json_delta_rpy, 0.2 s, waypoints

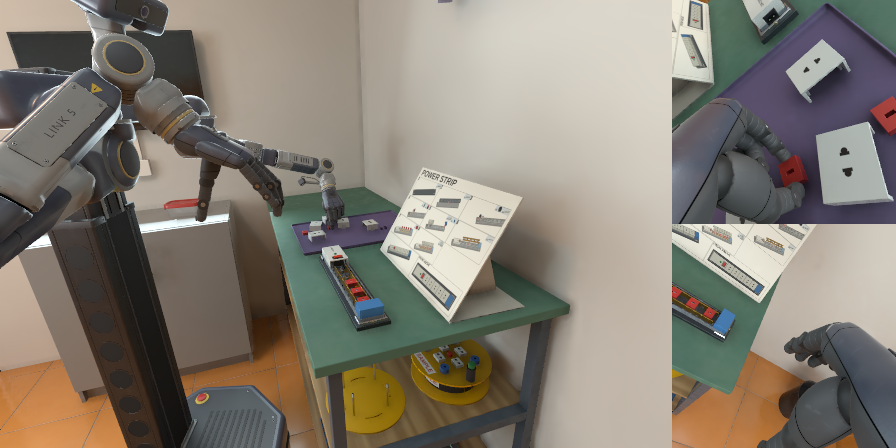R 322 -260 313, 0 0 -100, 98 17 0, 96, tips 15 -12 123, 21 106 124, 4 106 125, -13 107 122, -28 104 102. L 441 468 25, 0 0 -100, -26 97 0, 10, tips 15 -29 124, 15 -65 125, 7 -43 70, -10 -40 62, -21 -39 56. Base. Camera 484 -765 454, -2 95 -33, 100 0 -6

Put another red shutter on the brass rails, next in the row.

{"right": {"position": {"x": 0.0, "y": 0.1, "z": 0.1}, "thumb": {"thumb_x": 0.0, "thumb_y": 0.1, "thumb_z": 0.0}}, "left": {"position": {"x": 1.2, "y": -7.9, "z": 29.8}, "rotation": {"roll": 0.0, "pitch": 0.1, "yaw": 2.0}, "grip": 0.00, "thumb": {"thumb_x": 1.0, "thumb_y": -13.0, "thumb_z": -3.0}, "index": {"index_x": 1.8, "index_y": 12.4, "index_z": -3.4}, "middle": {"middle_x": 0.0, "middle_y": 0.0, "middle_z": -3.0}, "ring": {"ring_x": 0.0, "ring_y": 0.0, "ring_z": -2.7}, "little": {"little_x": 0.5, "little_y": -1.0, "little_z": -2.0}}, "base": {"forward": 0.0, "left": 0.1, "turn_left": 0.0}}
